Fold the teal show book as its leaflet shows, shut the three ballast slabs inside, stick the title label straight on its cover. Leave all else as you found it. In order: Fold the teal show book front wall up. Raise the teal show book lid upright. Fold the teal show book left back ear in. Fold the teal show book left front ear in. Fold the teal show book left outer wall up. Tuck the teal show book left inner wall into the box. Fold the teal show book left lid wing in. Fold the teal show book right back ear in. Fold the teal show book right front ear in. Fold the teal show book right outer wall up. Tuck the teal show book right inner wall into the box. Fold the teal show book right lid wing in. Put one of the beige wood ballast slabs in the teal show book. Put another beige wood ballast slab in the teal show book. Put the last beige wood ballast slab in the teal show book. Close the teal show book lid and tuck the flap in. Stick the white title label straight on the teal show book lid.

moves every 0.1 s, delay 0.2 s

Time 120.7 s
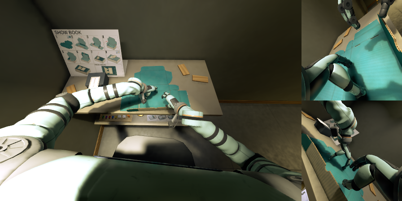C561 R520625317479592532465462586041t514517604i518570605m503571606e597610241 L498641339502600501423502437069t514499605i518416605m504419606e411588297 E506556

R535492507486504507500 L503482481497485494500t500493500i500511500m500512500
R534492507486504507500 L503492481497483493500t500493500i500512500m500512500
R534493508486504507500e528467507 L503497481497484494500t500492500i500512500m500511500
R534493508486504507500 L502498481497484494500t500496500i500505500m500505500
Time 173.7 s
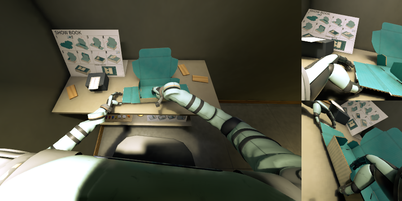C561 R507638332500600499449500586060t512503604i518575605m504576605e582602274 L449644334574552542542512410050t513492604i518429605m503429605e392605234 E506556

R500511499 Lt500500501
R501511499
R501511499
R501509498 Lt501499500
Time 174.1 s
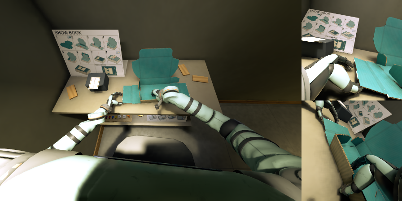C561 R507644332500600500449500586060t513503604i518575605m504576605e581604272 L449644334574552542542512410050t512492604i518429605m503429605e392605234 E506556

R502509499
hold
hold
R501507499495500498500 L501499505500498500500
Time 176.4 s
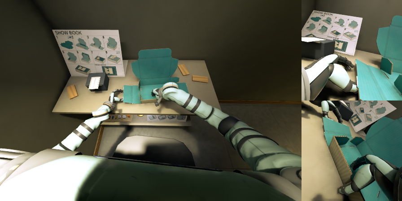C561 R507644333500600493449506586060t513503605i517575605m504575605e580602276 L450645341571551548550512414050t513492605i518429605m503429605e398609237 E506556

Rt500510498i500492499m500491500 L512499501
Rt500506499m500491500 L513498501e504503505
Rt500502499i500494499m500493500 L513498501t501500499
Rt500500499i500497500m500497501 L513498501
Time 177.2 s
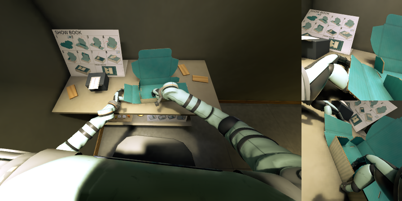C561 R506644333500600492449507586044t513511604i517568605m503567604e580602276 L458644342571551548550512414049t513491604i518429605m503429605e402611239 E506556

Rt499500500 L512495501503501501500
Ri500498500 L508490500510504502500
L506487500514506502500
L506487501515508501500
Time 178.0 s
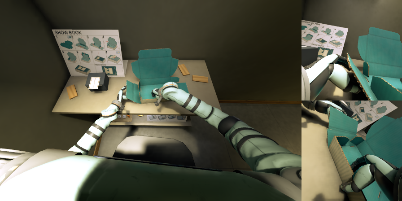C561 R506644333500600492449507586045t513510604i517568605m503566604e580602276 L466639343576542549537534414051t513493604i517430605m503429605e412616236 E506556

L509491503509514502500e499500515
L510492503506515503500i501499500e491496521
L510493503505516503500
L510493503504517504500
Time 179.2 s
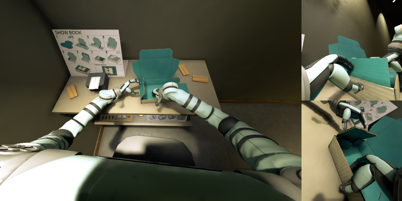C561 R507644333500600492449507586045t513508604i517566604m503564604e581602276 L478631346588548501471555422050t513492604i518429605m503430604e404607265 E506556

L505504504498506501500i499500499
L504507501498500497500m500494502
L503507499499497496500m499493503
Lm499493503
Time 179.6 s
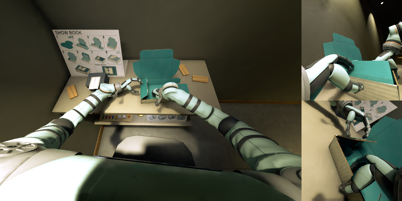C561 R507645333500600492449507586045t514508604i517566604m503564604e580602276 L479632348585551488458553427048t513492604i518429606m505434604e404603274 E506556

Lm499494502
Lm498494502
hold
R501495498
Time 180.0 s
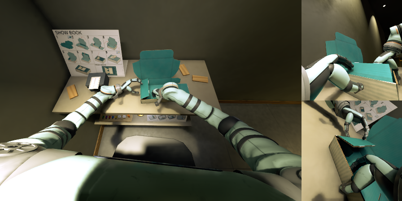C561 R507644333500600492449507586045t514508604i516566604m503564604e580602276 L479633348587548490462555426050t513492604i518429605m506430605e406605272 E506556

R502476496e505491509 Lm497498501
R502462497t499500500i501504500m500506500 Lm497502500
R503461498t499493500i501509500m500511500 Lm497505499
R504467504t500506500i500496500m500497500 Lm498505499
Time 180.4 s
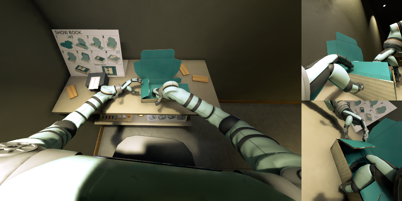C561 R507640332501600490449509586044t513509604i517566605m503565605e581600277 L479633347587548490462555426053t513492604i518429605m505422607e406605272 E506556

R506476514t500506500i500495500m500495500 Lm500504499
R505483520499501503500t500513500i500488500m500488500 Lm501502499
R503489519497503508500t500503500i500498500m500499500
R501493512496504512500t501511498i500493499m500497499
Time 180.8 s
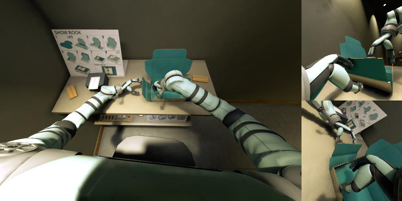C561 R509627335501599490449509585043t513511605i518566605m503567605e583595282 L479634347587548490462554425050t513492604i518429605m502428606e405605271 E506556

R498494503496505515500t500502500i500497500m500496500 L501499499
R497494498495506516500t500503500i500496500
R497494497495506517500t499500501i500498501
R497496497495505517500t500509498i500494499m500498499
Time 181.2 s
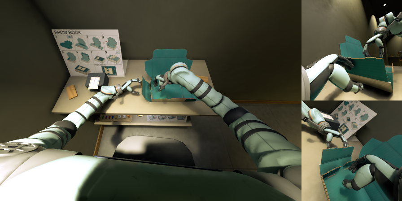C562 R508623340484597485453506588028t513521604i518560605m503562605e584594281 L479634347587548490462554425050t513492604i518429605m503429605e405605271 E506556

R496496497495505517500t500501500i500499500m500499500
R496496497495506516500
R496496497495506516500
R492496496496505515500
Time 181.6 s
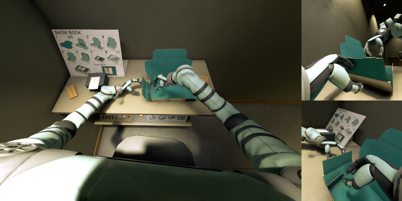C561 R505621339458588479459502591020t513524604i518555605m503558605e585599276 L479634347587548490462554425050t513492604i518429605m503429605e405605271 E506556

R485498496497504513500
R479499497498503508500
R475501497
R480501497500500501500
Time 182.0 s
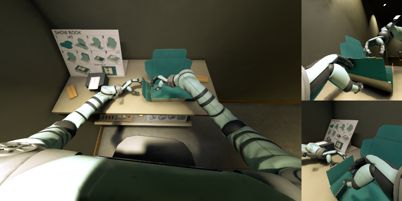C561 R500620338438575478466500594024t513521604i518557605m503558605e583603271 L479634347587548490462554425050t513492604i518429605m503429605e405605271 E506556

R491499498
hold
hold
hold
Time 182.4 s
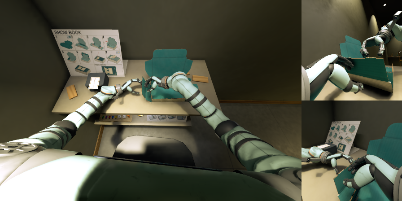C561 R493620337435573478467500594024t513521604i518557605m503558605e578605272 L479634347587548490462554425050t513492604i518429605m503429605e406605271 E506556

hold
R500499499
L499498499 B500498501
R499499498500501500500 L498498499 B501496502
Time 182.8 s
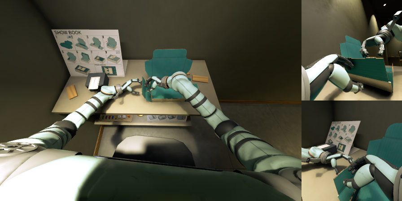C561 R493620337435573478467500594024t513521604i518557605m503558605e578605272 L479634347587548490462554425050t513492604i518429605m503429605e405605271 E506556

R498499498 L499499498 B502495503
R497499498 L498499499500501500500 B502494503
R496498498500501500500 L496498499 B502492504
R495498498 L496498498500501500500 B502490505
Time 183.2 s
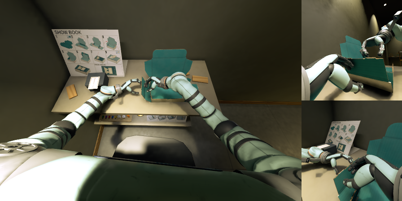C561 R492620337435573478468500595024t513521604i518557605m503558605e577605272 L478634347587548490462554425050t513492604i518429605m503429605e405605271 E506556

R495498497500501500500 L496498498 B502489506
R495498497500502500500 L495498499500502501500 B503488507
R493499497 L493499499 B503487507
R492499498500501500500 L493499499500502500500 B503486507
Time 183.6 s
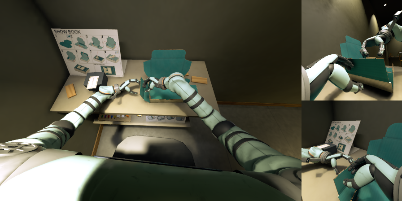C561 R489620337435573479470500595024t513521604i518557605m503558605e575606272 L476634347587548488460554426050t513492604i518429605m503429605e404605272 E506556

R492498498500502500500 L493498498 B504486508
R493498497 L493498498500501500500 B504485508
R492499497500502501500 L492499499500502500500 B504485508
R492498497 L493498498500502500500 B504485509
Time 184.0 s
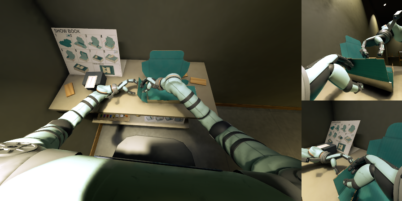C561 R485620336435573481472501596024t513521604i518557605m503558605e572607271 L472634346587548486458554427050t513492604i518429605m503429605e402603272 E506556

R492498498501502500500 L493498498500502500500 B504484509
R491498498 L492498499 B503484508
R492499498500501500500 L493498499500502500500 B503485508
R493499497500502500500 L493498498 B504486507
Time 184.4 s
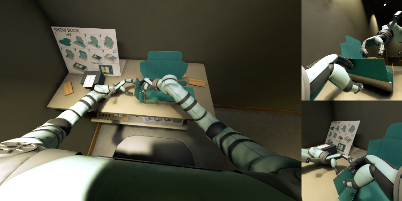C561 R481620335434573483475500597024t513521604i518557605m503558605e568608271 L468634346586548484456554428050t513492604i518429605m503429605e401602273 E506556

R493498498 L494499499500501500500 B504487507
R493499499500501500500 L494499499500501500500 B503488507
R494499498500501500500 L494499499500502500500 B502489506
R495498497500501500500 L495498498 B502490505
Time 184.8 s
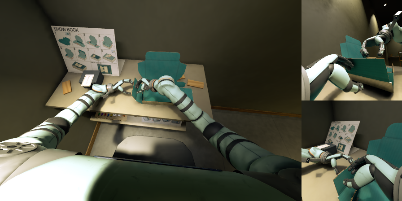C561 R478620335433573484477500597024t513521604i518557605m503558605e565608270 L465634346586548482455554429050t513492604i518429605m503429605e400601274 E506556

R496498497500501500500 L496498498 B502491505
R496499498500501500500 L497498499500501500500 B502492504
R497499499 L498498500 B502494503
L499498500 B501496502
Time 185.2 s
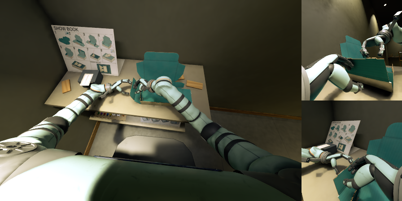C561 R475620335433573485478500598024t513521604i518557605m503558605e563609270 L463634346586548480454554430050t513492604i518429605m503429605e399600274 E506556

R499498499 B500498501
R499498498501501500500
L500498498
R501498499500500500500
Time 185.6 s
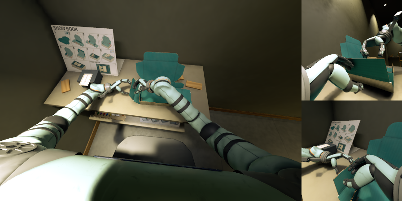C562 R474620334433573485479500598024t513521604i518557605m503558605e562609270 L462634346586548480453554430050t513492604i518429605m503429605e399599274 E506556

hold
hold
hold
hold
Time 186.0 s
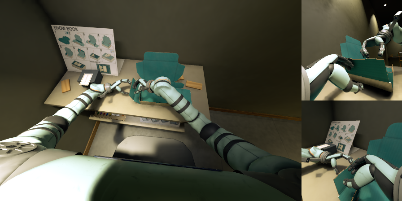C561 R474620335433573486479500598024t513521604i518557605m503558605e562609270 L462634346586548480453554430050t513492604i518429605m503429605e400599275 E506556

R512498500502498493500t500495500i500505500m500504500e513492510 L496488503
R523499501505496486500t500490500i500510500m500510500e524485518 L491478507t500498500i500503500m500503500
R527500502505495484500t500485500i500515500m500515500e523485517 L492475510499500500500t500496500m500501500
R527500502505495484500t500486500i500514500m500514500e518487513 L495476512498500501500t500490500i500506500m500503500
R526499501505495484500t500490500 L499477513497500502500t500498500i500502500m500501500
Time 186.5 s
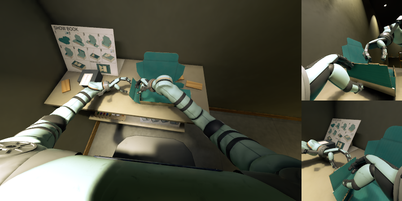C561 R480621335442580487476499597032t513517604i518562605m503562605e568606274 L460629348586548480453554430049t513492604i518430605m503429605e398597275 E506556

R526499501505495484500 L502479515496499502500t500501500i500499500
R525500501505495484500 L506486515494499502500
R526500501506495484500 L508492515492499503500
R526500501506495484500 L508496515491499504500
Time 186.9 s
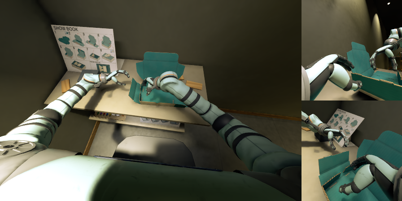C561 R492621336464593490469498595059t513504604i518575605m503575605e575601278 L459620354585549478453549427042t513487604i518433605m503431605e396592280 E506556

R526502501505495484500 L509497515490499504500t500501500
R523509501504495485500 L509497515490498504500
R519517500503496488500 L509497514491498505500
R511524499502498493500 L510498513491499505500
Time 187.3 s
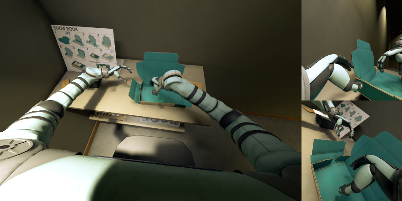C561 R504623337488599497461498592060t513503604i518575605m503575605e581597280 L462618361582549472451536421044t513489604i518432605m503431605e399588288 E506556

R504528499 L512498513491499504500
R501525499 L513497512492499503500
R500520499 L514498510494499503500
R500516499 L514499504496499503500
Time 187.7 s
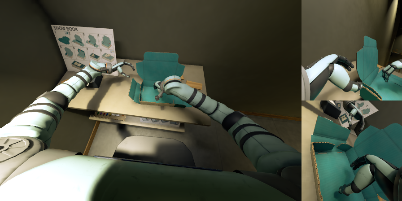C561 R509633338500600500457500590060t513503604i518575605m503575605e583598278 L466618367580549466451521415045t513489604i518432605m503431605e404584295 E506556

R501513499 L515499499
R501512498 L516500497
R500511498 L516500496
R500511499 L515500496
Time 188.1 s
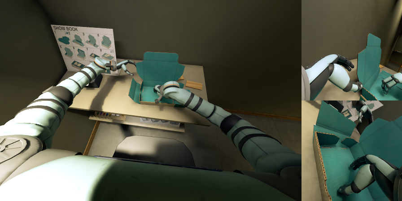C562 R509642338500600500457500591060t513503604i518575605m503575605e582600276 L472619370579549463451513414045t513489604i518432605m503431605e408582299 E506556

R500510499 L514500496
R501511498 L509497491
Rm501502501 L502495486
L499494484
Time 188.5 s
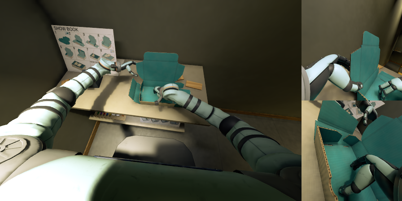C561 R509645339500600500457499591060t512503604i517575605m503574604e581601276 L479619369579550463451514414045t513489604i518432605m503431605e410584300 E506556

L498494483
L498495482
Rm501503502 L499496482
Rt501501501i501501501 L499498482
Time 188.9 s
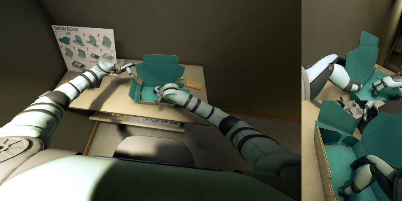C561 R509645339499600500458500591060t512502604i517575605m503574604e581601276 L479617363579550464451514414045t513489604i518431605m503431605e403584295 E506556

L498499483
Rm501504502 L499499490i500501500
hold
Rt501501500 Li501503500
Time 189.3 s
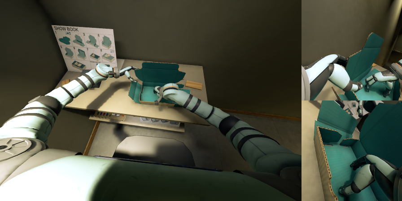C561 R509645339499600501458499591060t512503605i518575606m503574605e581601276 L478617355579550464452514414046t513489604i517430605m503431605e396585290 E506556

Rt501503500i500501500m501501501 Lm500501500
Rt501508500i500498500m500499500
Rt501513500i500494500m500497500 Li500504500
Rt501511500i500495500m500498500 Li500504501
Rt501509500i500497500m500499500
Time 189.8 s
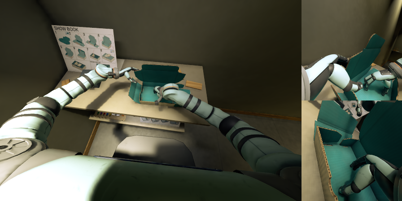C561 R509645339499600501458499591059t512503604i518575606m503574605e581601276 L478617354579550464451514414046t513489604i518430605m503432605e396585289 E506556

Rt501507500i500498500
Rt501505500m501500500 Li500504500
Rt501504501i500499500
Rm501501501 L501499501
Rt501503501 L502500510i500503499
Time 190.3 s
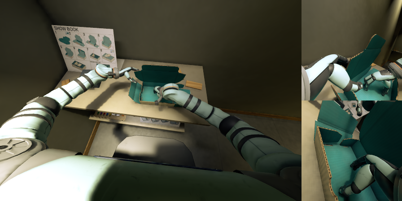C561 R509645339499600501457499590060t512502604i517575605m503574604e581601276 L478617354579550464451514414045t513489604i518432606m503432605e396585289 E506556

R501511498500500499500 L502501520i500503499
Rt501502500i501500500 L499502525
L494501525i500498500
R502511498 L477498517i500497500
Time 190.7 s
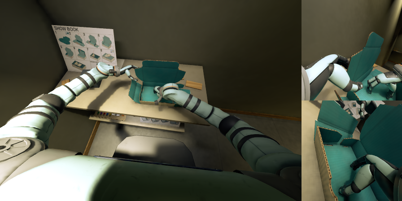C561 R509645339500600500457500591060t512502604i517575605m503574605e581601276 L479617360579549463451514414043t513489604i518435605m503432605e400585292 E506556

L463496509e492496498
Rt500502500 L473497503e493498497
L491498500
hold
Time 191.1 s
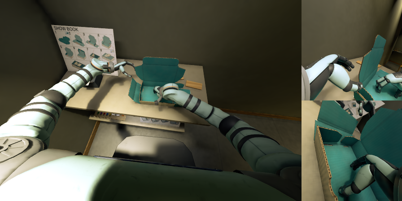C561 R509645339500600501457499591060t512502604i518575605m504574604e581601276 L468617366579550464451514414044t513489604i518433605m503432605e402583295 E506556

hold
L482504494500498500500t500503500i500497500m500497500
L465508487501495499500
L472510484502490499500
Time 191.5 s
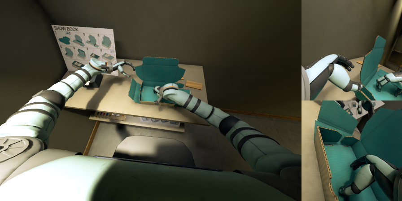C561 R509645339500600501458499591060t512502604i518575605m504574604e581601276 L466617366579550464452514414045t513489604i518432605m503432605e401582295 E506556

L485512484503485499500
L493512484503483498500
L496512485503483498500
L498512486503484499500
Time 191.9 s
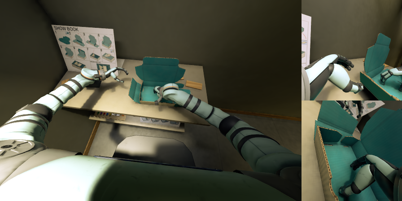C561 R509645339500600501458499591060t512502604i518575605m503574604e581601276 L455622359585550481468518407050t513492604i518430605m503429605e391586282 E506556

L498512486503484499500
L497512485503483498500
L497512485504483498500
L497513486504483498500
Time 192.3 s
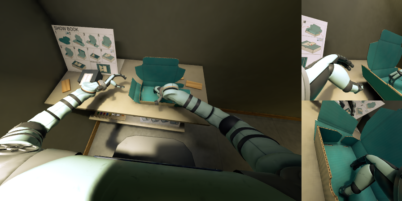C561 R509645339500600501458499591060t512502604i518575605m503574604e581601276 L453627354587549505493523403050t513492604i518430605m503429605e386592267 E506556

L499513486503483498500
L506517487503485499500
L515520488502488500500
L522516493501493499500
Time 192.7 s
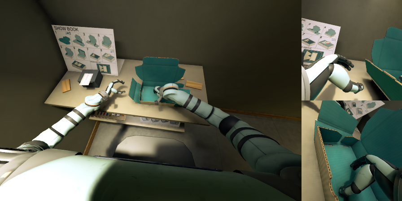C561 R509645339500600501458499591060t512502604i518575605m503574604e581601276 L452633348584545530519527406050t513492604i518430605m503429605e389601252 E506556

L526509497
L525505498
L521501499
L512499500
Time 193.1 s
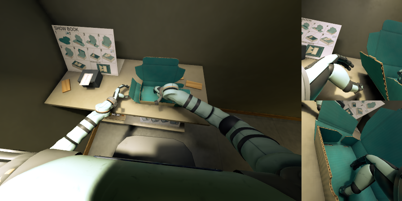C561 R509645339500600501458499591060t512502604i518575605m503574604e581601277 L462640345581544538527529408050t513492604i518430605m503429605e400610245 E506556

L504499500
hold
hold
hold
hold
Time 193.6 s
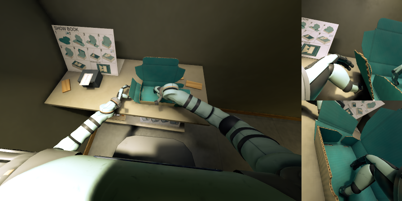C561 R509645339500600501458499591060t512502604i518575605m503574604e581601277 L466640345581544538527529408050t513492604i518430605m503429605e402611246 E506556

L500500501
hold
L500500501
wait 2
L504495502505505500500
L506492503510510500500e528514491
L506492502511511500500e530514494
L507492501510511499500
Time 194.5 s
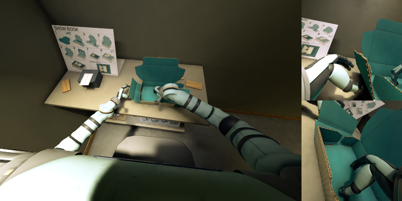C561 R509645339500600501458499591060t512502604i518575605m503574604e581601277 L467639345583543537524532408050t513492604i518430605m503429605e404613245 E506556

L508492502509512500500
L508492503508513501500
L508493503506514501500
L509494503505515502500
